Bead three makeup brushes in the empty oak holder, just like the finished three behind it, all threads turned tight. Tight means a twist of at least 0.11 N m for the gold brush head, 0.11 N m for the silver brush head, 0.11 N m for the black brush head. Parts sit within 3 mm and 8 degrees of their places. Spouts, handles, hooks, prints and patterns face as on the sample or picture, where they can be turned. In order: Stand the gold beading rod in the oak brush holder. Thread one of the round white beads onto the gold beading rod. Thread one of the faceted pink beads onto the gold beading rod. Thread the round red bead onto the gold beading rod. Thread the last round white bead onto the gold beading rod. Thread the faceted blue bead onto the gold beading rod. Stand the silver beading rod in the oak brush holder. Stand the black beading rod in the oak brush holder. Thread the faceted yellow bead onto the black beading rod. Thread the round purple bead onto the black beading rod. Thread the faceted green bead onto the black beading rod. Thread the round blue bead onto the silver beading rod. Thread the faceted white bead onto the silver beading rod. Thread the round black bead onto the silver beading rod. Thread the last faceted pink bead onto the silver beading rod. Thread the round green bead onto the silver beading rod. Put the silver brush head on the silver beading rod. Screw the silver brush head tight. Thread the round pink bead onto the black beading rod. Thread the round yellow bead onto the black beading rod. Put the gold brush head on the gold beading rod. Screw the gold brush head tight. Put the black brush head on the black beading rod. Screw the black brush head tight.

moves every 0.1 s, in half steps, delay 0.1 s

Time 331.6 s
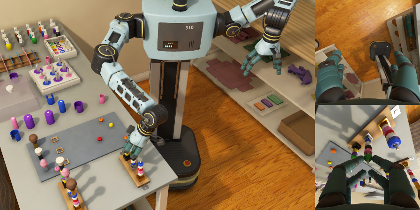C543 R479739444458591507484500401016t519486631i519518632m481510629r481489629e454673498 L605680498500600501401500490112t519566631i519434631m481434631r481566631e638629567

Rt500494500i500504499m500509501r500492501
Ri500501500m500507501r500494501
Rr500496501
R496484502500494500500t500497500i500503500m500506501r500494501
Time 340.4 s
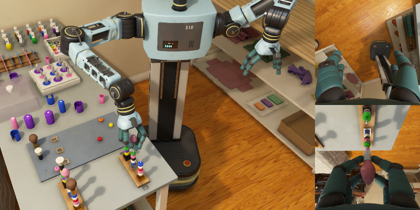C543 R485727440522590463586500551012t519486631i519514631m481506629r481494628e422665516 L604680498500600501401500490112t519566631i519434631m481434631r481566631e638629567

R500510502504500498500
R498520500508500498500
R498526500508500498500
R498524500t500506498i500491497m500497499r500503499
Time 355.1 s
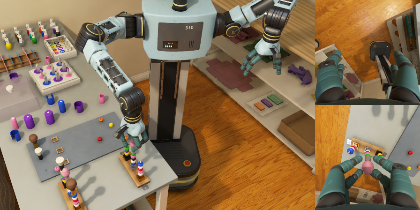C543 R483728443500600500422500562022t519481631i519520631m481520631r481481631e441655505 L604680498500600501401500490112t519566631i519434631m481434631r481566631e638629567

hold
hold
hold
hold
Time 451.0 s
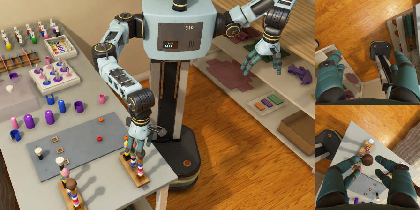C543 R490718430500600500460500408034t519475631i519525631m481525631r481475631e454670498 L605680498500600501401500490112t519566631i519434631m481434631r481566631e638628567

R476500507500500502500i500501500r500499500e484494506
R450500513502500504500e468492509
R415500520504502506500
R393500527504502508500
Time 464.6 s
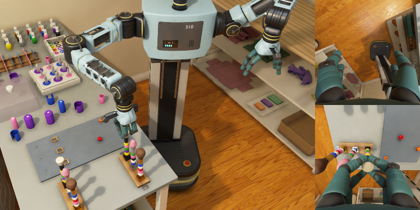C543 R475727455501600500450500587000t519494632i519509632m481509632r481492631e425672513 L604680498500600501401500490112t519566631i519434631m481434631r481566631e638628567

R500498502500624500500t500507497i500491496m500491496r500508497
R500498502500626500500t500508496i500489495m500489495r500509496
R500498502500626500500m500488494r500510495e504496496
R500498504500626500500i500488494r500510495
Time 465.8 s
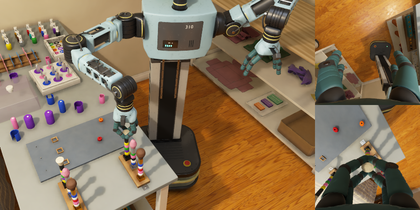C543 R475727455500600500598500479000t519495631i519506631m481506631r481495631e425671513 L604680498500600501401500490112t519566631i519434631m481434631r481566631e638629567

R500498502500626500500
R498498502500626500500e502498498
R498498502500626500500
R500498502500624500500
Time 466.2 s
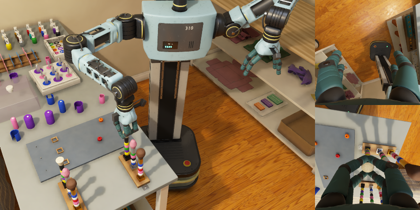C543 R475727455499600500555501416000t519495631i519506631m481506631r481495631e425671513 L604680498500600501400500490112t519566631i519434631m481434631r481566631e638629567

R500498502500624500500e504496496
R500498502498626500500
R500498502498626500500
R500500504500626500500
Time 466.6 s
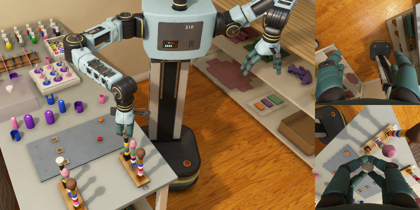C543 R475727455499600501480500402000t519495631i519506631m481506631r481495631e425670513 L604680498500600501401500490112t519566631i519434631m481434631r481566631e638628567

R500500504500626500500e502496500
R500498502500626500500
R498498502498626500500
R500496502500626500500
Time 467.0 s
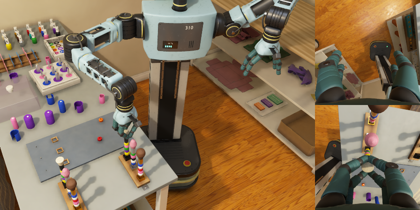C543 R475727455500600501417500444000t519495631i519506631m481506631r481495631e425670513 L604680498500600501400500490112t519566631i519434631m481434631r481566631e638629567

R500498502500618500500t499509496m500487493
R500504502500582500500t499504498i500493496m500493496r500506497
R500510502500542500500t499493500i500504499m500504499r500495499
Rt500487500i500512500m500512500r500487500
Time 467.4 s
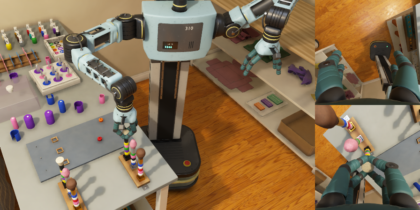C543 R475727455500600501401500511000t519495631i519507631m481506631r481494631e425671513 L604680498500600501400500490112t519566631i519434631m481434631r481566631e638629567

Rt500487500m500512500
Rt500492500i500509501r500491501
hold
Ri500502500
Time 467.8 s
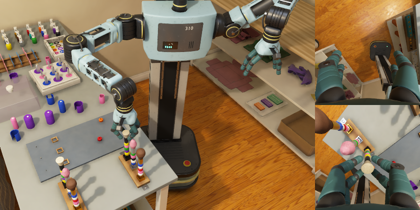C543 R475728455500600501401500517019t519482631i519517631m481517631r481483631e425671513 L604680498500600501401500490112t519566631i519434631m481434631r481566631e638629567

hold
R500492504
R498486504498492500500e500488500
R498488502498456500500
R500494502500416500500
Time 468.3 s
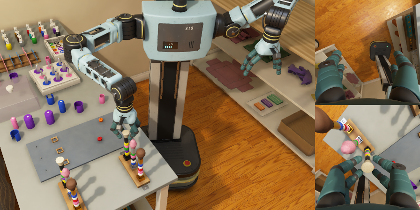C543 R475727455500600501401500516022t519481631i519519631m481519631r481481631e425671513 L604680498500600501401500490112t519566631i519434631m481434631r481566631e638629567

R500498502500388500500
R500498502500376500500
R500498502500374500500e504498496
R500498502500374500500
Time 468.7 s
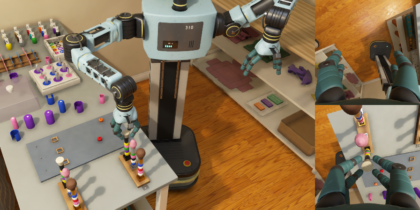C543 R475727455500600500410500457022t519481631i519519631m481519631r481481631e425671513 L604680498500600501401500490112t519566631i519434631m481434631r481566631e638629567

R500498502500374500500
R500500502500374500500
R500500502500374500500e502498500
R500500502500374500500
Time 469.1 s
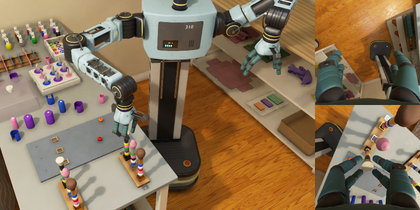C543 R475726455500600500466500406022t519481631i519519631m481519631r481481631e425671513 L604680498500600501401500490112t519566631i519434631m481434631r481566631e638628567

R498498502500376500500
R500498504500376500500
R500498504500374500500
R500500502500374500500e502496498
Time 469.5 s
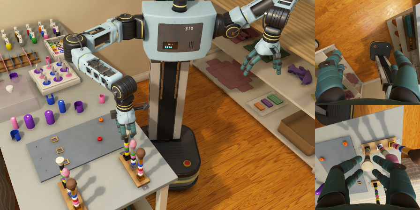C543 R475727455500600500542500409022t519481631i519519631m481519631r481481631e425671513 L604680498500600501400500490112t519566631i519434631m481434631r481566631e638630567

R500500502500374500500
R500498502500374500500
R500498502500374500500
R498498502500374500500
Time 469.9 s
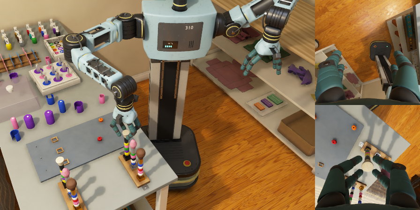C543 R475727455500600500594500466022t519481631i519519631m481519631r481481631e424671513 L604680498500600501401500490112t519566631i519434631m481434631r481566631e638629567

R498500502500376500500e502500498
R500500502500376500500
R500498502500374500500
R500498502500374500500
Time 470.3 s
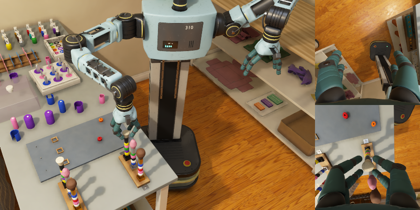C543 R475727455500600500591500542022t519481631i519519631m481519631r481481631e424671513 L604680498500600501401500490112t519566631i519434631m481434631r481566631e638629567

R500498502498374500500e504498496
R500500502498374500500
R500500502498374500500
R500500504500374500500t500505500i500495500m500496500r500505500
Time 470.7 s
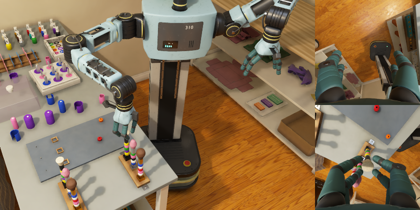C543 R475727455500600500535500594022t519481631i519519631m481519631r481481631e424671513 L604680498500600501401500490112t519566631i519434631m481434631r481566631e638629567

R500498502500374500500e502500498
R500498502500382500500t500505500i500495500m500496500r500505500
R500500502500418500500t500505500i500495500m500496500r500505500
Rt500505500i500495500m500496500r500505500
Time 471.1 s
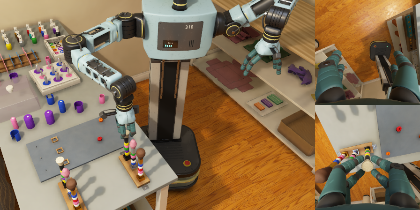C543 R475726455501600500459500591013t519486631i519515631m481516631r481486631e424672513 L604680498500600501401500490112t519566631i519434631m481434631r481566631e638628567

R500502502t500505500i500495500m500496500r500505500
R500500502498506500500t500505500i500495500m500496500r500505500
R500500502498542500500t500505500i500495500m500496500r500505500
R500500502500584500500t500504500i500495500m500496500r500505500
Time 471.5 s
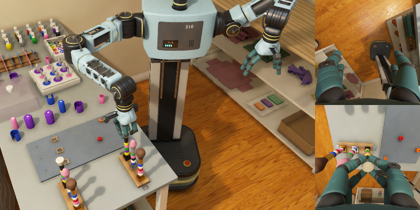C543 R475727455500600500445500583002t519492631i519509631m481511631r481491631e424672513 L604680498500600501401500490112t519566631i519434631m481434631r481566631e638628567

R500500502500614500500t500501500i500497500m500499500r500502500e504496498
R500498502500624500500t500505498i500493497m500494498r500506497
R500498502500626500500t500508496i500488494m500489495r500511494
R498498502500626500500t500510495i500485492m500486493r500514493
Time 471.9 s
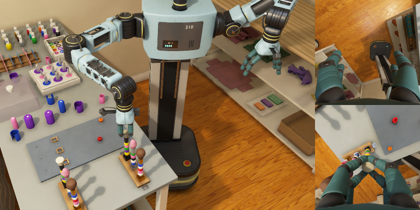C543 R475727455500600500502500600000t519494632i519507632m481509631r481494631e424672513 L604680498500600501401500490112t519566631i519434631m481434631r481566631e638629567

R498498502500626500500i500486493m500487494e502498498
R500498502500626500500
R500498504500626500500r500512494
R500498504500626500500e502494500
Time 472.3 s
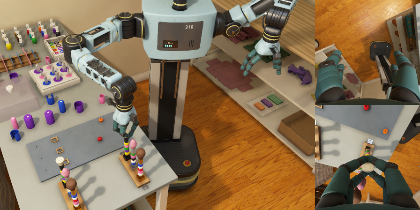C543 R475727455500600500572500570000t519495631i519506631m481508630r481496630e424672513 L604680498500600501401500490112t519566631i519434631m481434631r481566631e638628567

R500498502500626500500
R500498502500626500500
R500498502500626500500
R500498502500626500500
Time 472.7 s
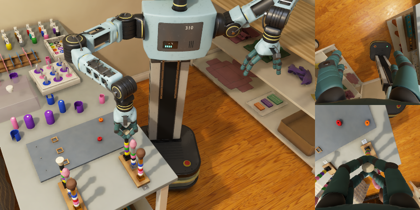C543 R475727455500600500600500499000t519495631i519506631m481508630r481496630e425671513 L604680498500600501400500490112t519566631i519434631m481434631r481566631e638629567

R500498502500626500500e502498498
R500498502500626500500
R500498502498626500500
R500500502498626500500e502494500
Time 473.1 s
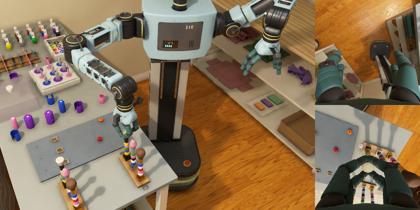C543 R475727455499600500570501428000t519495631i519506631m481508630r481496630e425671513 L604680498500600501401500490112t519566631i519434631m481434631r481566631e638628567

R500498502498626500500
R500498502500626500500
R500498502500626500500
R498498502500626500500
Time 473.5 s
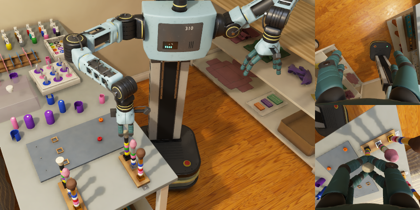C543 R475727455499600500499500400000t519495631i519506631m481508630r481496630e425671513 L604680498500600501400500490112t519566631i519434631m481434631r481566631e638630567

R498498504500626500500e500494500
R498498502498626500500
R500498502498626500500
R500500502500626500500
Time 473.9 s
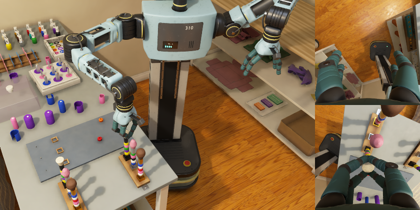C543 R475727455500600501429500430000t519495631i519506631m481508630r481496630e425670513 L604680498500600501401500490112t519566631i519434631m481434631r481566631e638629567

R500500504500624500500
R500500502500618500500e502500498
R500504502500582500500t500503498i500493496m500493497r500506497
R500508502500542500500t500494500i500504499m500503500r500494500
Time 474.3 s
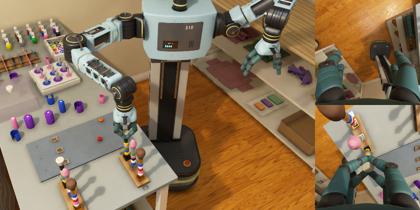C543 R475727455500600501400500499000t519495631i519506631m481508630r481496630e425671513 L604680498500600501401500490112t519566631i519434631m481434631r481566631e638629567

R500508502t500487501i500512500m500510501r500486501
Rt500488501i500513501m500511501r500486501
Rt500492500
Rm500504500r500495500
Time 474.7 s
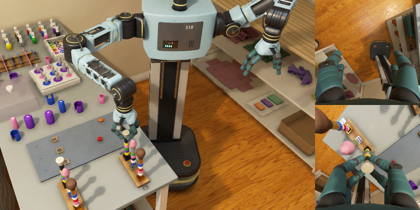C543 R475728455500600501402500518015t519484632i519515631m481515631r481485631e425671513 L604680498500600501401500490112t519566631i519434631m481434631r481566631e638629567

Ri500501500
hold
R500492502
R500486502500492500500
R500486502498456500500
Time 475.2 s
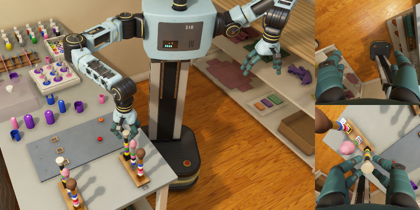C543 R475728455500600501402500517022t519481631i519519632m481519631r481481631e425671513 L604680498500600501401500490112t519566631i519434631m481434631r481566631e638629567

R500492502498416500500
R500498502500386500500e502494500
R500500504500376500500
R500498502500374500500
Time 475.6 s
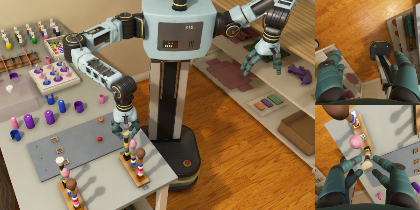C543 R475727455500600500403500476022t519481631i519519632m481519631r481481631e425670513 L604680498500600501401500490112t519566631i519434631m481434631r481566631e638629567

R500498502500374500500
R500500502500374500500
R500500502500374500500e502498498
R500500502500376500500
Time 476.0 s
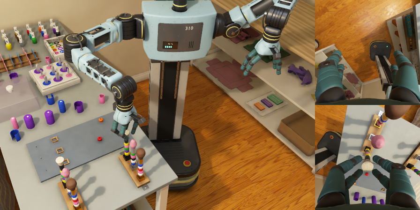C543 R475727455500600500449500414022t519481631i519519632m481519631r481481631e425671513 L604680498500600501400500490112t519566631i519434631m481434631r481566631e638629567

R500498502500376500500
R500500502500374500500
R498498502500374500500
R498500502500374500500e504498496
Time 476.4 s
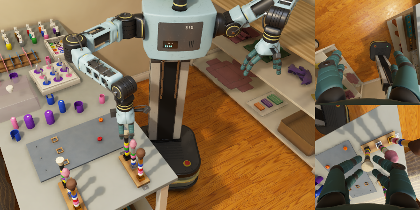C543 R476727455500600500524500403022t519481631i519519632m481519631r481481631e425671513 L604680498500600501401500490112t519566631i519434631m481434631r481566631e638629567

R500498504500374500500
R500498502500374500500
R500498502500374500500
R500500502500374500500
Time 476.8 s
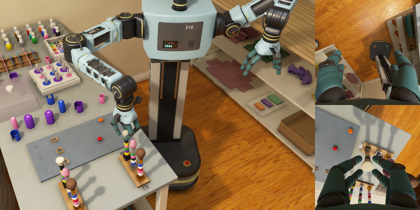C543 R475727455500600500585500448022t519481631i519519632m481519631r481481631e425671513 L604680498500600501401500490112t519566631i519434631m481434631r481566631e638629567

R500500502500374500500e504498496
R500500502500374500500
R500498502498374500500
R500498504498374500500
